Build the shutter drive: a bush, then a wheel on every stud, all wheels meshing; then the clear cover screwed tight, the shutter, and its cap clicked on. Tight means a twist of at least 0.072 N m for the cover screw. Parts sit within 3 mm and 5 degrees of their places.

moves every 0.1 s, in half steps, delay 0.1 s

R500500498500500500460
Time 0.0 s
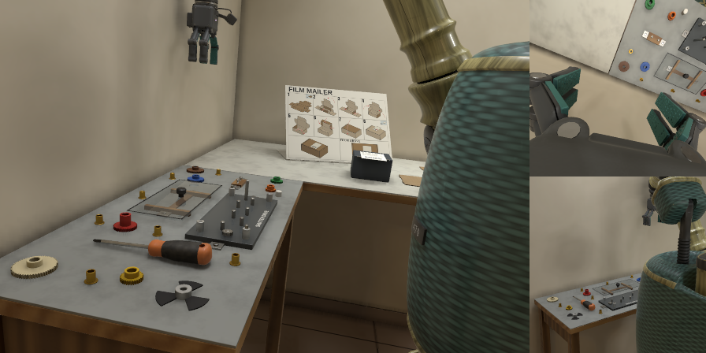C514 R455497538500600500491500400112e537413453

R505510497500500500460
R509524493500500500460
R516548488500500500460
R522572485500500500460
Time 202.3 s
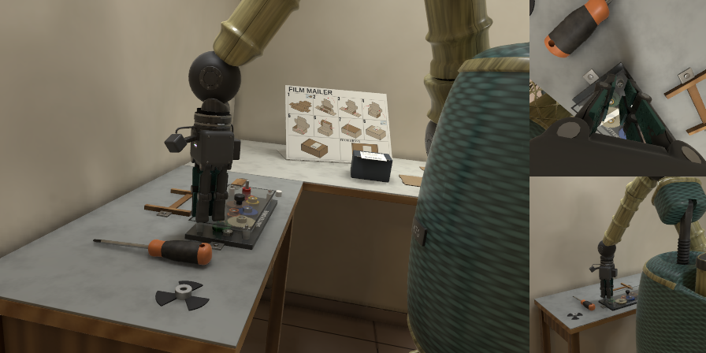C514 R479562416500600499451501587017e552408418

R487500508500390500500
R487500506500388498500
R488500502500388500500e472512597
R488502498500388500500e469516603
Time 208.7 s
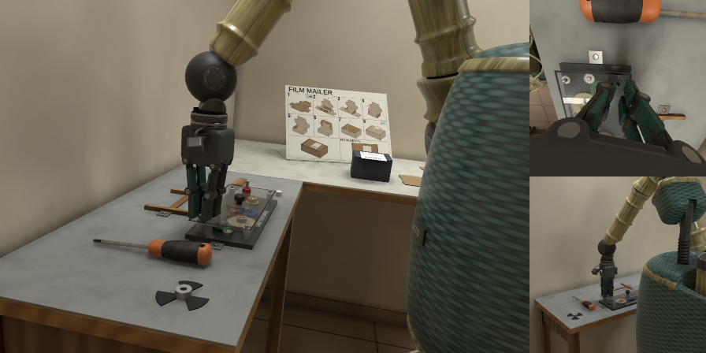C514 R477562418500600500406500533015e546408439

R488502498500386500500e467522598
R487502494500386500500e468528596
R489502492500388498500e468534594
R491502491500388498500e466540592
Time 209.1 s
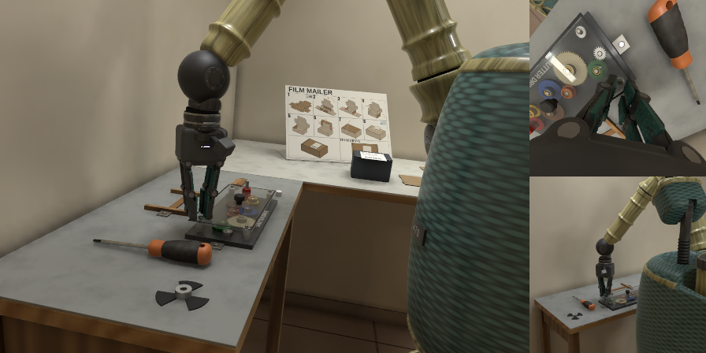C514 R474562418500600500414500449015e540413461

R494502489498386500500e465544590
R496502487498386500500e466548584
R498502486500386500500e466552578
R502502484500386500500e467556574
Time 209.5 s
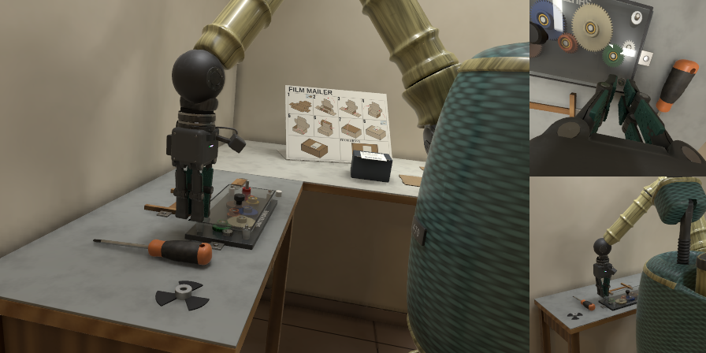C514 R472562415500600500484500401015e532422480

R506502487500386498500e468556568
R508502489500388498500e471556560
R510504489500386498500e474556557
R511502492498386498500e476554553
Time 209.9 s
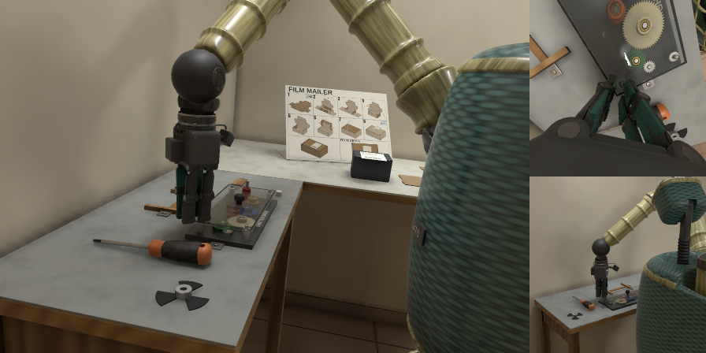C514 R473562413500600500556500417015e525434496

R513502494498388498500e479552549
R513502496500386500500e481552546
R514502498500388500500e484550542
R514504502498390498500e486550540
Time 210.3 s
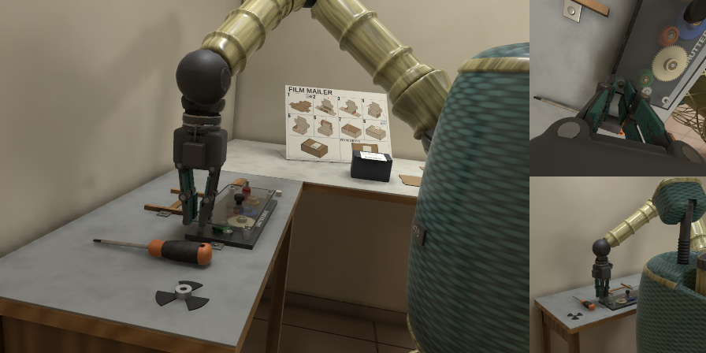C514 R476562412500600500600500499015e521446506

R511504506498392498500e490548539
R511504506500392498500e489548535
R509504505500406498500
R505506505500428498493
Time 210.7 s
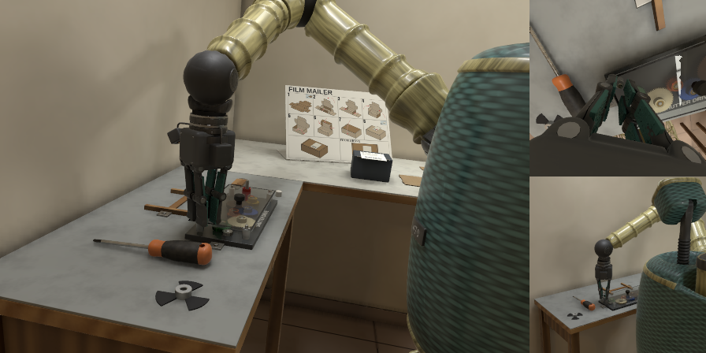C514 R478562413500600500568500573015e519456515

R502506502500478498500
R501504496500532500500e499492492
R495504491500574500500
R493504491500598500500e503464468
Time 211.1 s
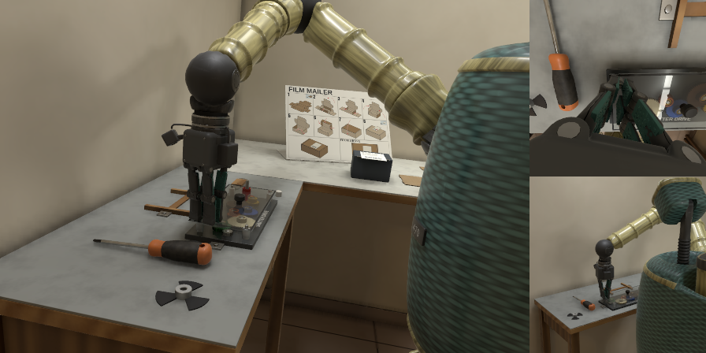C514 R479562413500600500548500588008e518458517

R489504492500608500500e505460464
R487504494500612500500e508454459
R486504496500614502500e510452457
R484504498502616502500e513450453
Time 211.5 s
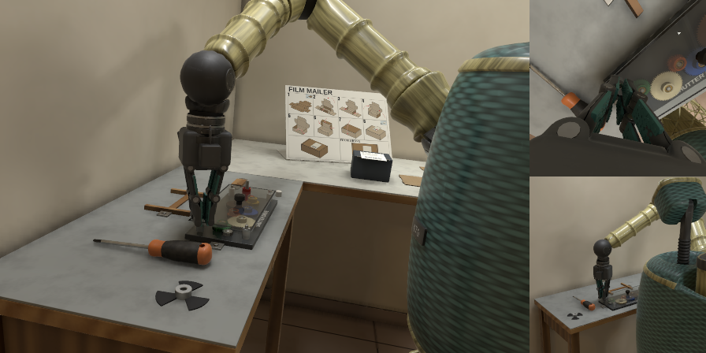C514 R477562412500600500594500534008e520450510

R484504502502616502500e515448450
R485504504500616502500e520446448
R487504508500618502500e522444445
R486504510502618502500e525442439
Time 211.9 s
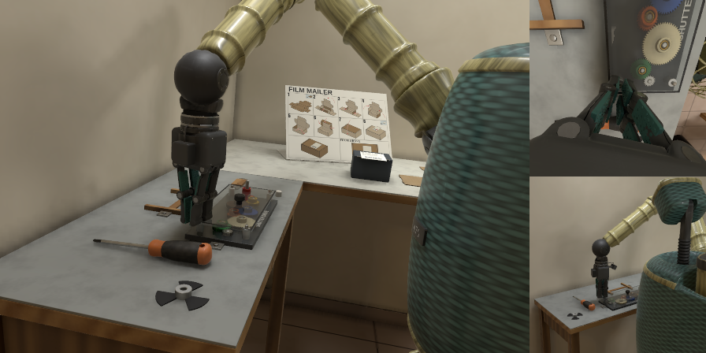C514 R474562412501600500582499442008e523439500

R490504513502618502500e528442431
R492504515502618502500e531442428
R496504516502616502500e532444420
R498504516502616502500e533444414
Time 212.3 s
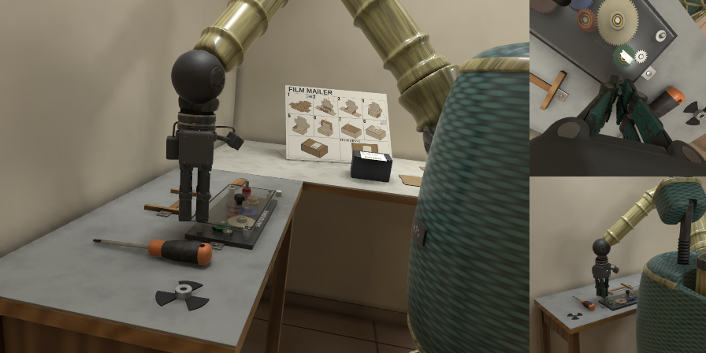C514 R473562414501600499508499400008e529427487

R502504516502618500500e534446406
R504502515504618501500e535452400
R508502513504618501500e536456394
R509502509504618503500e534460390
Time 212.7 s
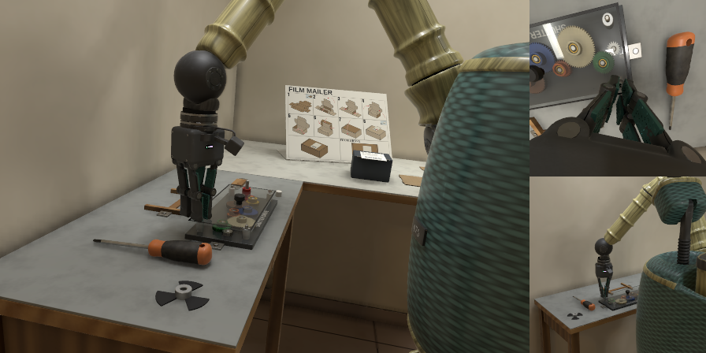C514 R474562417501600499430500429008e537416470

R511502508504618501500
R512502504502618500500
R510502501504618501500e531482387
R510502499504618501500
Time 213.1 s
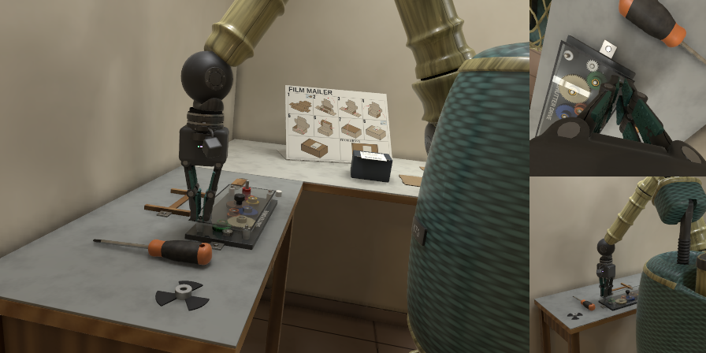C514 R476562418501600499400501508008e544409448

R509502495502618500500
R507502493502618500500e527500385
R505502493504604501500e523506396
R501502494504582501500e516508415
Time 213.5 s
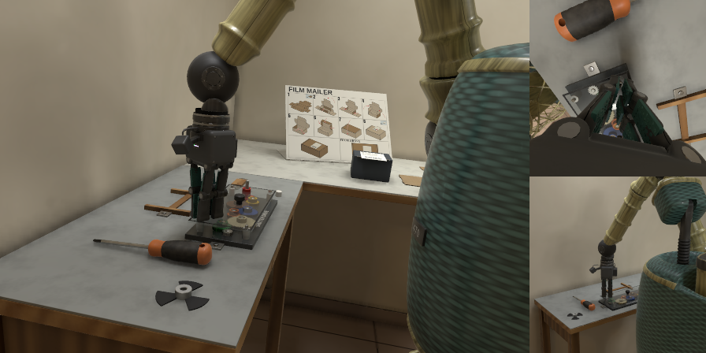C514 R479562416501600499442502581008e550408426

R498502498502554500500
R498502502502524500500
hold
hold
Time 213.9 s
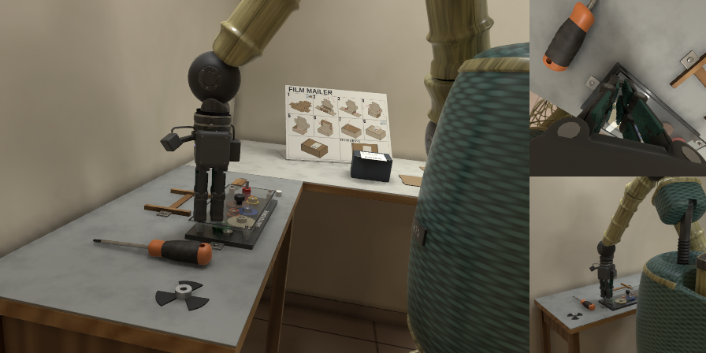C514 R479562415501600499479501598008e552409414

R497500506502476502507
R495500509500446500500
R492500511500418500500e480494580
R490500511500396500500e476496598
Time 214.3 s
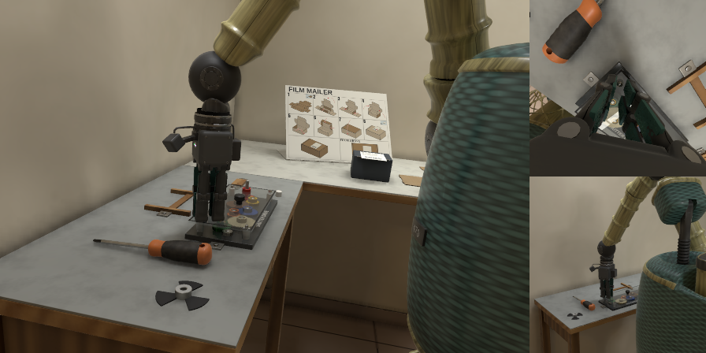C514 R479562416500600500460500592015e551408419

R489500508500386500500e475500601
R487502506500386500500e471508599
R487500504500386500500e471512599
R488500502500386498500e469518601
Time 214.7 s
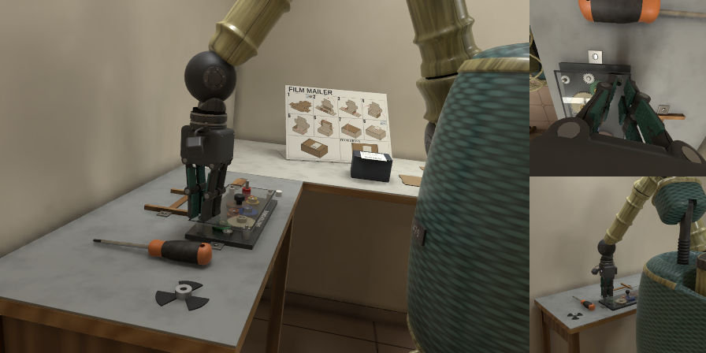C514 R477562418500600500405500533015e546408441

R488500498500386498500e469526599
R487502494500386500500e468532596
R489502490498386500500e466536596
R491502491498388498500e464542592
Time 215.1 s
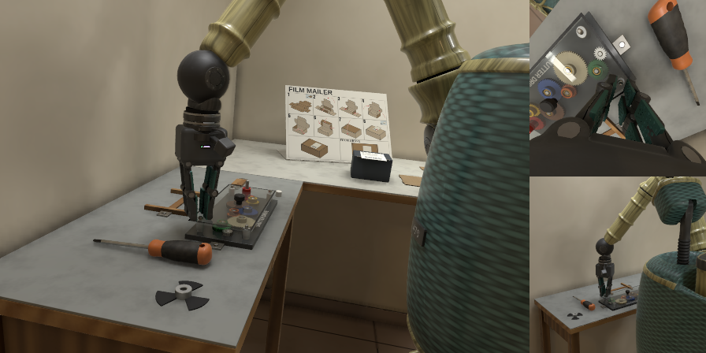C514 R474562418500600500409500458015e539414463

R494502489500386498500e463548590
R496502487500386500500e464552584
R498502486500386500500e466554578
R502502484500386498500e466556570
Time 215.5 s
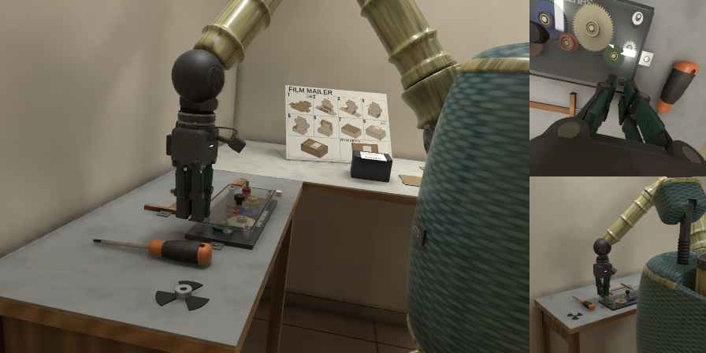C514 R472562416500600500474500403015e532423482

R504502484498384498500e468558566
R508502487498386498500e471556560
R512502490500386500500e474556555
R511502492500386500500e476554551
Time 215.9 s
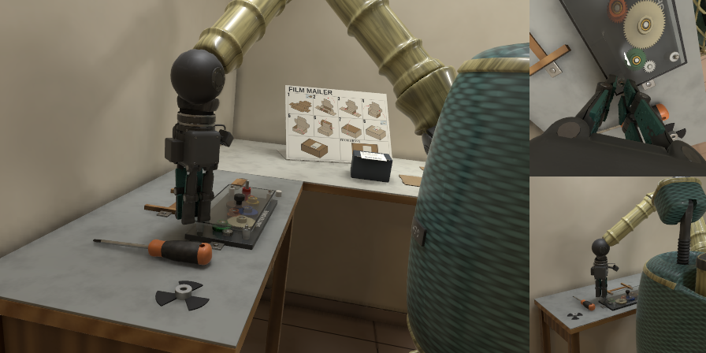C514 R473562413500600500566500424015e525436497

R513502496498384498500e481554548
R514502498498384498500e483552544
R514502500500386498500e484550542
R512504502500390500500e486550538
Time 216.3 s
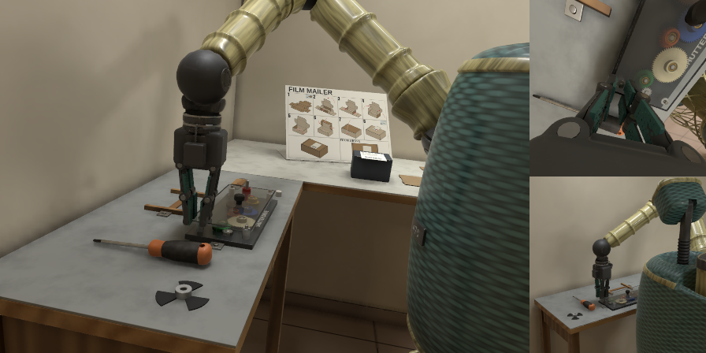C514 R476562412500600500600500502015e521447508

R510504503498394500500e491546537
R511504506498396498500e491544533
R509504507500408498500e492538527
R507506505500426498493e495532521
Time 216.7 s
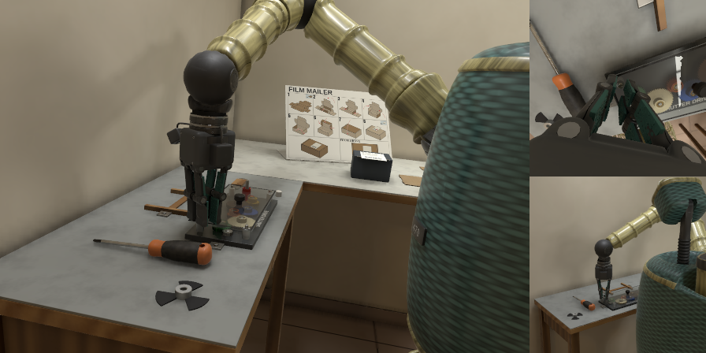C514 R478562413500600500567500574015e518457516

R504506503500472500500e497512506
R501506496500526500500
R497504493502570498500e500474476
R493504491500598498500
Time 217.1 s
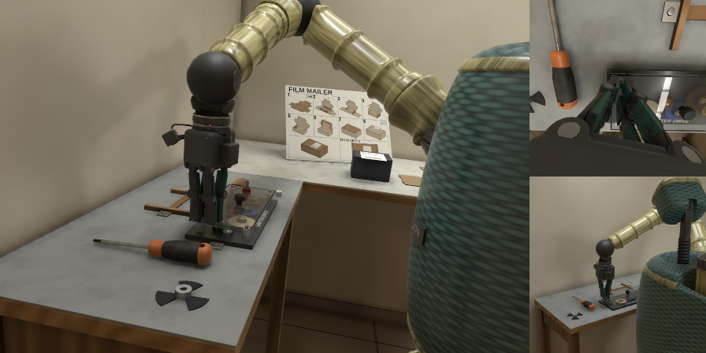C514 R479562413499600500549501587009e518459518

R491504493500608500497e505458464
R489504494502612500500e506456460
R486504496502614500500e508454459
R484504498502616502500e513450455
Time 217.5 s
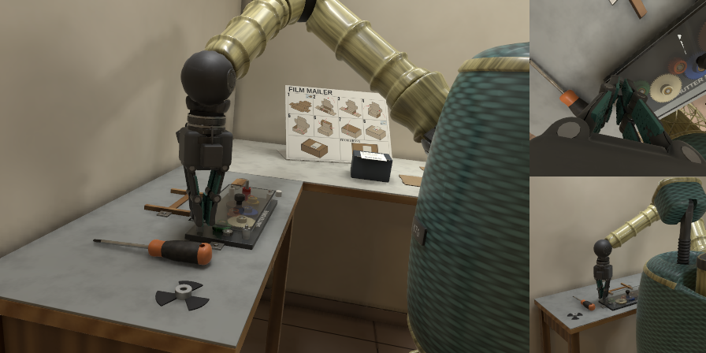C514 R477562412500600500592500539008e519451511

R484504502500616502500e515448454
R485504504500618502500e517446450
R485504508502618502500e520444446
R486504510502618500500e523444441
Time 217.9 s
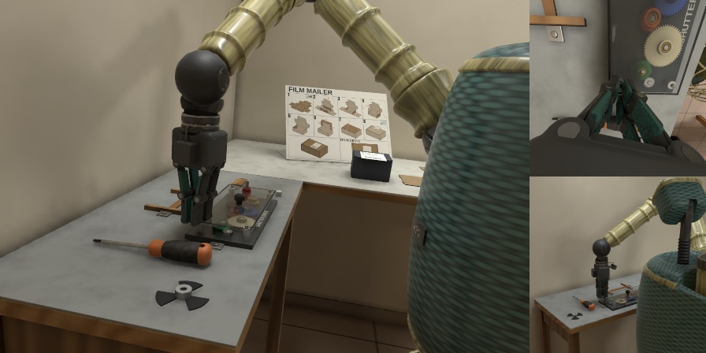C514 R475562412500600499584499446008e523440502

R488504512502618500500e528442435
R492504515502616502500e528442429
R494504515504618503500e531440424
R496504516504618503500e532442416
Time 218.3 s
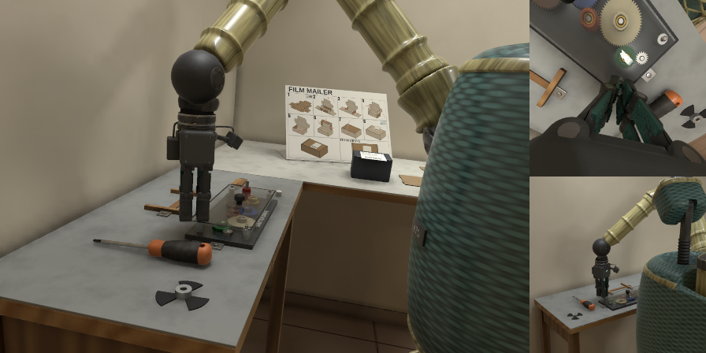C514 R473562414501600499514499401008e529429490

R500504516502618502500e535444410
R502504516502616502500e534446402
R504502515504618501500e536452394
R506502513504618501500e534458392
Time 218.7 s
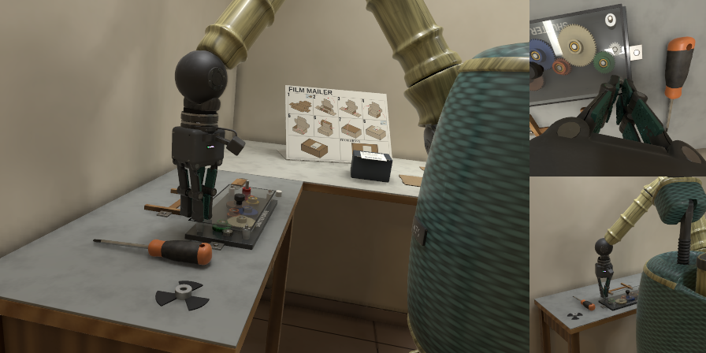C514 R474562416501600498441499419008e536417473

R509502509504618501500e535464388
R509502507504616501500e533470388
R511502506504618501500e531478385
R510502501504618501500e529484387
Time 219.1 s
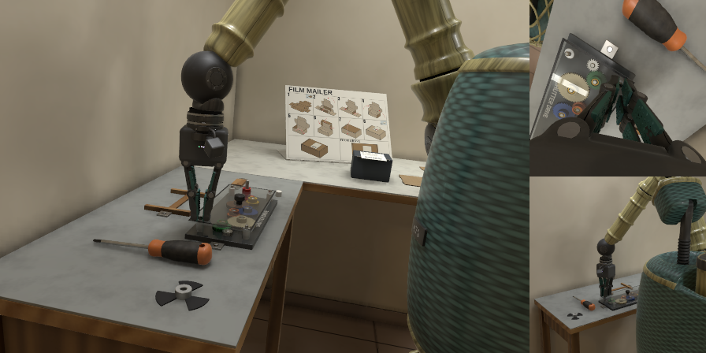C514 R476562417500600499400500503008e543410451

R510502497504618501500e527492387
R507502495502618500500
R505502493502608500500
R501502494502586500500
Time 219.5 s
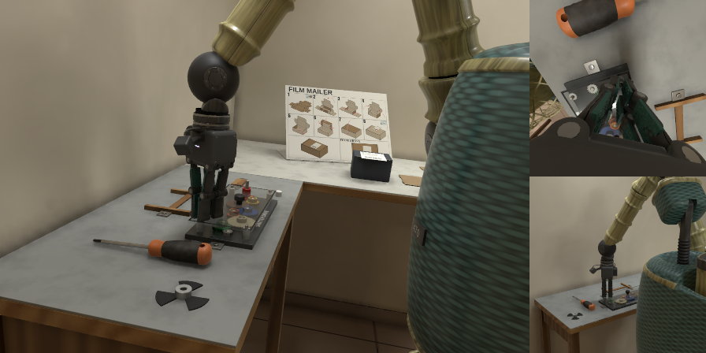C514 R479562417500600499429501571008e549407429

R498500498502556500500
R498500502502528500500
hold
hold
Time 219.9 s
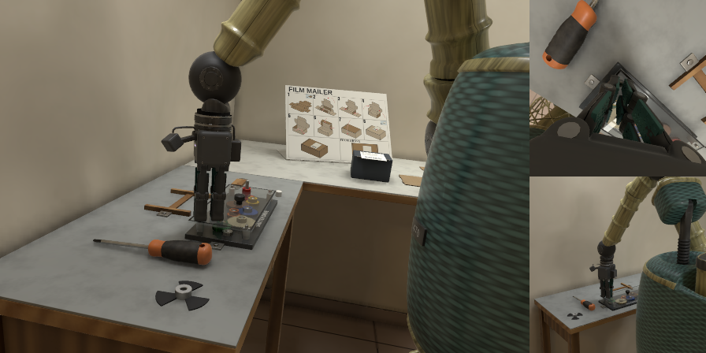C514 R480562415500600499476501597008e552408416

R500500500500500500500
hold
hold
hold
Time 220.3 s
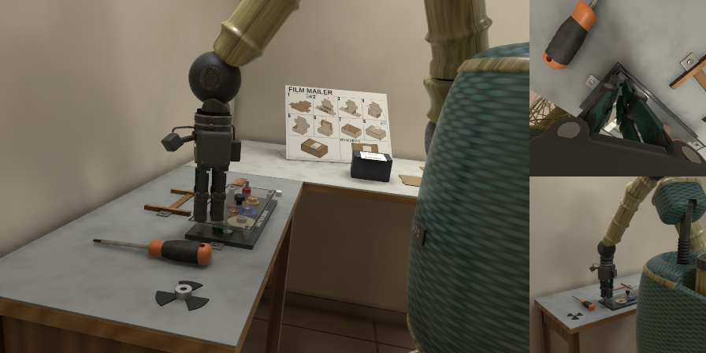C514 R480562415500600499475501597008e552408416

R500500500500500500500
hold
hold
hold
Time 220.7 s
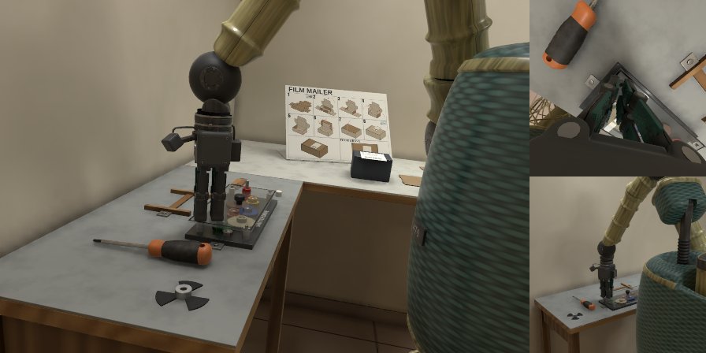C514 R480562415500600499475501597008e552408416

R500500500500500500507
hold
hold
hold
hold
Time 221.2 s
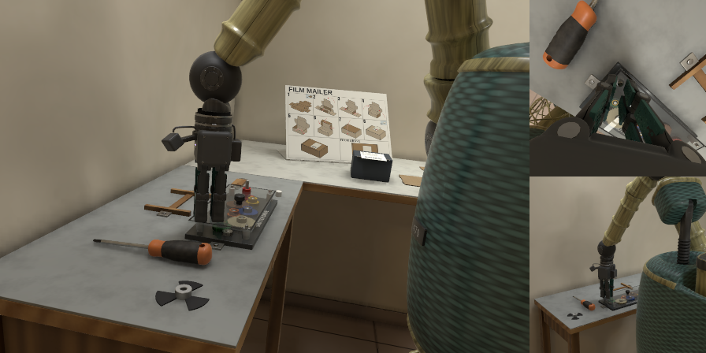C514 R480562415500600499475501597015e552408416

R498490500500504500500
R498472502502504500539
R496460499502486500500
R493458493500462502500
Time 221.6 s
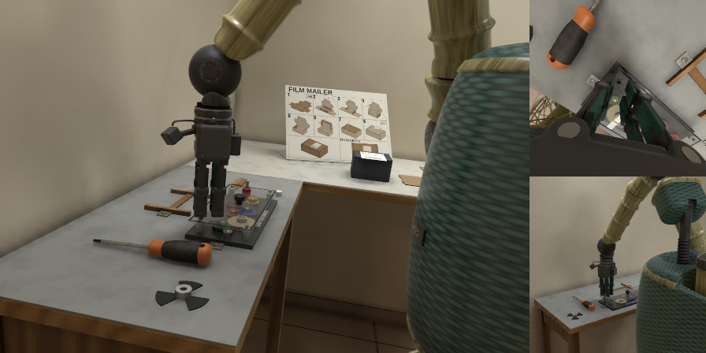C514 R479558415500600500475500597029e555408415

R491468491497438504500e512482570
R491480491495418505500
R494490489493408505500
R494494489493406505500e475502616
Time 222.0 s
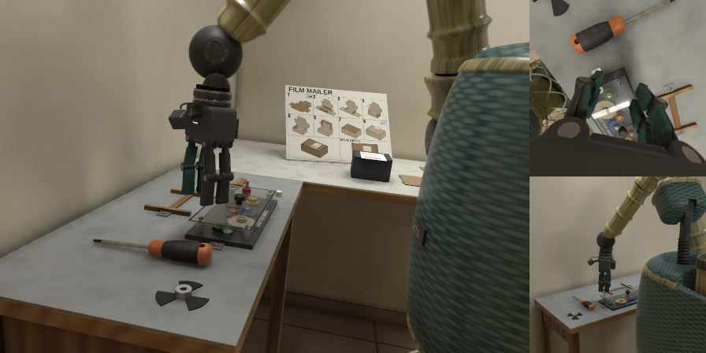C514 R477552413497600497431500572054e558404428

R494496489493406503500e468512623
R494496489492408501500e462522624
R494498487490406501500e456532621
R492498487490406499500e451540616
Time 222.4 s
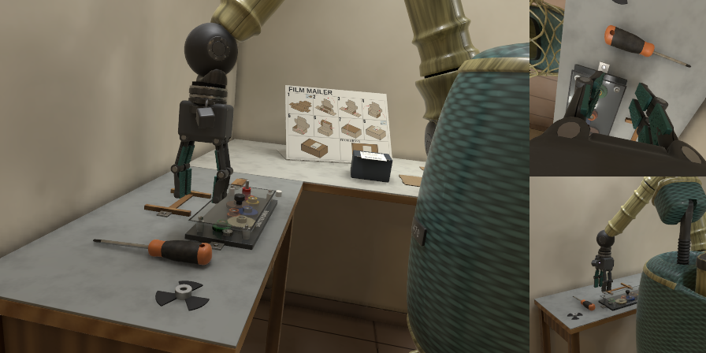C514 R476551411499600491402500517054e551406454

R494500487492408497500e444550607
R494500487492406497500e441556597
R494500487493406495500e440562582
R494500489493406493500e438564566
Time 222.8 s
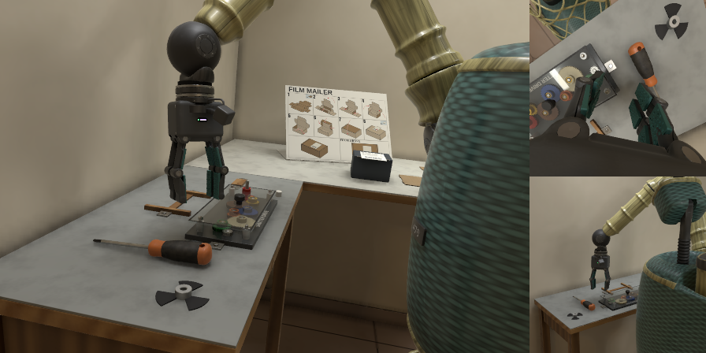C514 R475551408510599487420500440054e540417477

R494502489495406493500e438560548
R494500489495406491500e441558532
R494500489497408492500e443552514
R494502489499406492500e447546500
